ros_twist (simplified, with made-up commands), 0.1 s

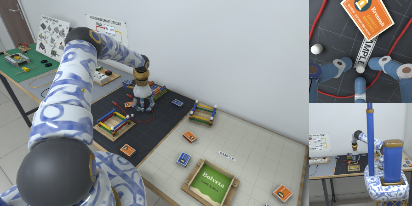R 562 282 14, 0 0 -100, 98 -18 0, 29, tips 0 -23 146, 19 11 146, -20 11 146. Base. Camera 25 -224 614, 62 50 -61, 63 -78 0

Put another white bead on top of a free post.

twist: {linear: {x: 0.000, y: 0.000, z: 0.000}, angular: {x: 0.00, y: 0.00, z: 0.00}}
gripper: {position: 0.021}
thumb: {thumb_x: 0.000, thumb_y: 0.000, thumb_z: 0.000}
index: {index_x: 0.000, index_y: 0.000, index_z: 0.000}
middle: {middle_x: 0.000, middle_y: 0.000, middle_z: 0.000}
cmd_vel: {linear: {x: 0.000, y: 0.000}, angular: {z: 0.00}}
